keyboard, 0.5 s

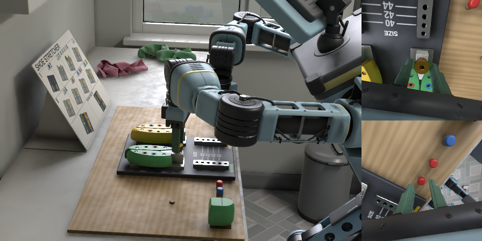R 142 695 1631, 0 100 0, 74 0 67, 30. L 14 666 1391, 0 100 0, -21 0 -98, 36. Base. Camera 757, 1 39 92, 100 -3 0

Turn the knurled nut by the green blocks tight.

L> q61
